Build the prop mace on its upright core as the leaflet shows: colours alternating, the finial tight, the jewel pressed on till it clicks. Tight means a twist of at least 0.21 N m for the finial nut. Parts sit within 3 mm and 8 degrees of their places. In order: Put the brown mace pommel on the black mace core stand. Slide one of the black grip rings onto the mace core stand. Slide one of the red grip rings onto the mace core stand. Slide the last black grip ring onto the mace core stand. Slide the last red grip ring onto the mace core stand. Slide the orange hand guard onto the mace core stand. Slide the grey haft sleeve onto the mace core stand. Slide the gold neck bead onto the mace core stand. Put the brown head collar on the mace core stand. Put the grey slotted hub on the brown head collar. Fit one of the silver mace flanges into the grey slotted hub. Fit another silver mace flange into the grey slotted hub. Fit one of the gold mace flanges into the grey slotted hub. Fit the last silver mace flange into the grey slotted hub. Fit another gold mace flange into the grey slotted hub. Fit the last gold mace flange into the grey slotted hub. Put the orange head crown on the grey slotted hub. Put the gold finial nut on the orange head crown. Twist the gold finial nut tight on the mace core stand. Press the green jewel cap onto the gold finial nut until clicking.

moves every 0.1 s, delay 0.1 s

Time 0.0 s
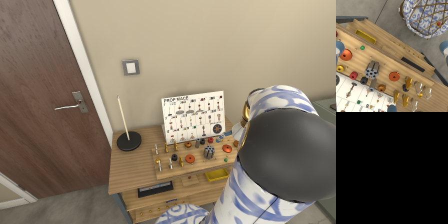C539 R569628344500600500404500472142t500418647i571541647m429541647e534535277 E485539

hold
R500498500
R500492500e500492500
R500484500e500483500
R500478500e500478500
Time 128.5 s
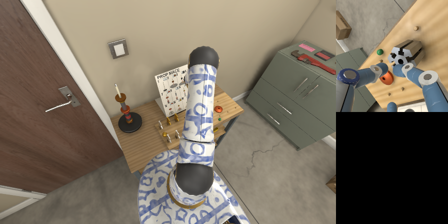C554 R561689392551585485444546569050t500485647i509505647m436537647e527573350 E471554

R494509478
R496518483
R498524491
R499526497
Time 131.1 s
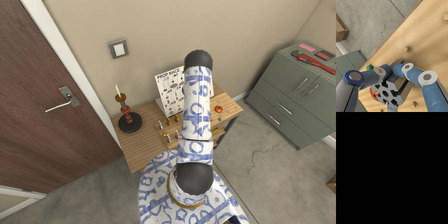C554 R559700384551585485443546568036t500490647i509505647m450530649e524577353 E471554

R495447500500499500500
R483443499499495500500
R469445499499491500500e491462469
R460449499500489500500
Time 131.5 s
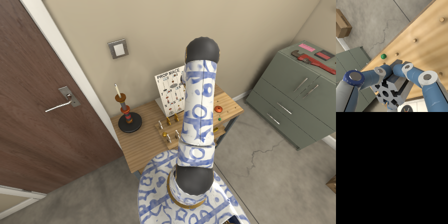C554 R554678384551585488440546565036t500491647i509506647m450530649e523562344 E471554

R455451498500487500500
R453453498499487499500
R452453499499487499500
R453453499499487500500
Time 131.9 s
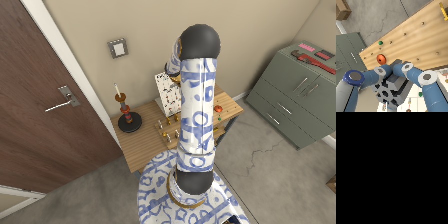C554 R535657384553585498428546553036t500491647i509506647m450530649e517548330 E471554

R453453498499486500500
R453453498500486500500
R452453498500487500500
R453453498499487500500
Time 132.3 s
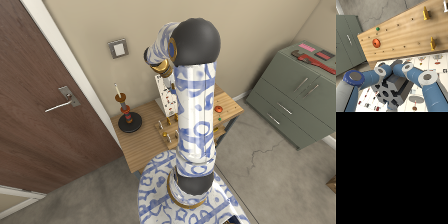C554 R515637383552585509419546537036t500491647i509506647m450530649e512540317 E471554

R453453499499486500500
R452453499500486500500
R453454498500487500500
R453456498500487500500
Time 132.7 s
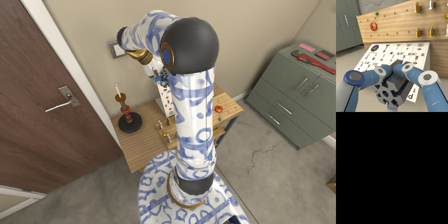C554 R495617382550585519413546520036t500491647i509506647m450530649e509537309 E471554

R451459496500486500500
R446468493500485500500
R442480489500484500500
R439494485500484500500
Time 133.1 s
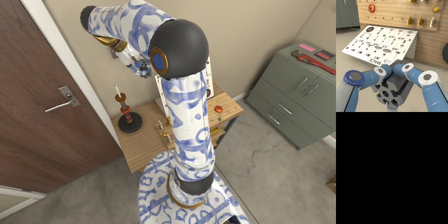C554 R473602380544585529411546501036t500491647i509506647m450530649e505537307 E471554

R440506482500485500500
R442517481500486500500e480509510
R445522483501485501500e479511511
R455520499501483501500
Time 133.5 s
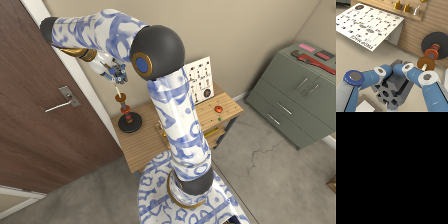C554 R447606372537585538414547481036t500491647i509506647m450530649e496540310 E471554

R466514515500482501500
R484505524500486501500
R500498524500492501500
R506496515501496501500
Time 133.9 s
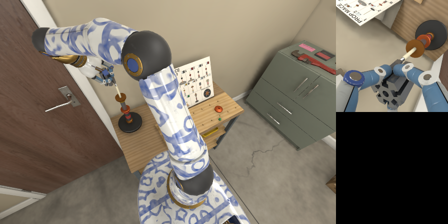C554 R435610378528585545420546462036t500491646i509506647m450530649e490545315 E471554

hold
hold
hold
R508501496500500501500
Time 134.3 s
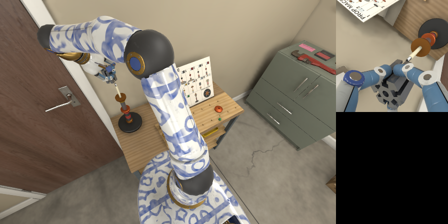C554 R436610381526585546420546461036t500491647i509506647m450530649e491545316 E471554

R514504493499499501500
R512507493499499501500
R505510497
R501512499
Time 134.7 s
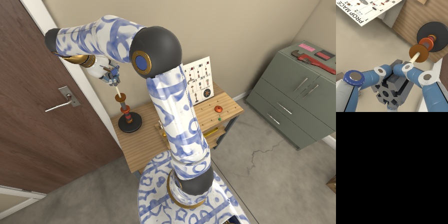C554 R440612378525585546420545460036t500491647i509506647m450530649e495542313 E471554

R500511500
R501506500
hold
hold
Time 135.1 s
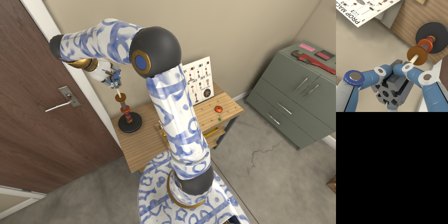C554 R440616378525586545420545460036t500491647i509506647m450530649e494542314 E471554

R500499499
hold
R500501500
R500503500
R500504500
R500504500
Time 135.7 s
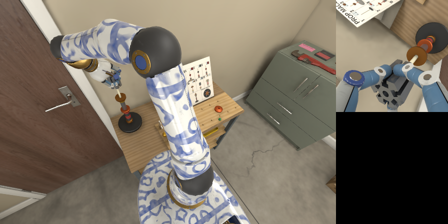C554 R440617378525586545420545460036t500491647i509506647m450530649e494542314 E471554

R500504500
R500504500
hold
hold
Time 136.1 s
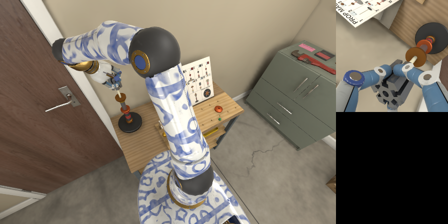C554 R440619378525586545420545460036t500491647i509506647m450530649e494543314 E471554

hold
R500508499
R500518500
R500527500
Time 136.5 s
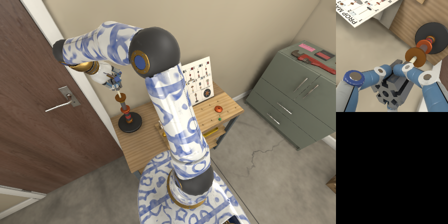C554 R440621378525586545420545460036t500491647i509506647m450530649e494543315 E471554

R500532500
R500528499
R500520499
R500513500
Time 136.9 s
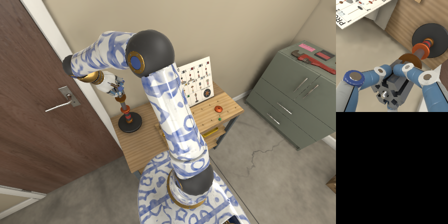C554 R440633378525586545420545460036t500491646i509506647m450530649e491546318 E471554

R500509500
R500505500
hold
hold
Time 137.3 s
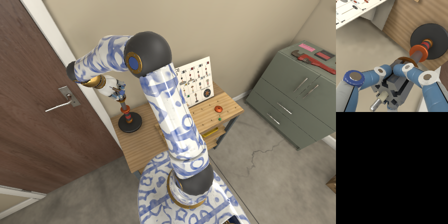C554 R440638378525586545420545460036t500491647i509506647m450530649e490547319 E471554

hold
Rt500491498i507504500m491505500
Rm489506499
Rt500491498m487508498
Rt500487500i507504499m490506498
Rt500492502i507504500m495502499
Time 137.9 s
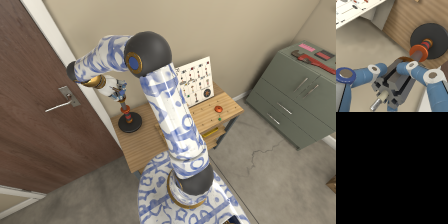C554 R440637378525586545420544460053t500482644i515509647m441535648e490547319 E471554

Rt500496502m499500499
hold
Ri501500500
hold
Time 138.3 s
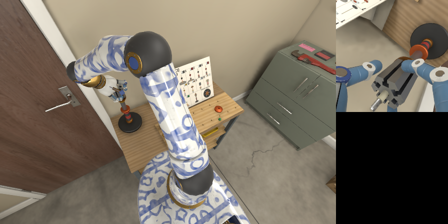C554 R440638378525586545420544460066t500475646i521512647m437537647e490547319 E471554

hold
R496496493t500501500m504497500
R491491485m509494500
R487487472m510494500
R488488462499503500500m510494500
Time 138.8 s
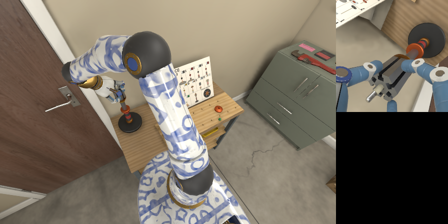C554 R437635374525586545420544460060t500476646i521512647m443533647e490546317 E471554

R506503462496514502500m510494500e501495493
R527521468494525503500m510494500e506497500
R540532475493529504500m510494500
R543534477493529505500m510494500
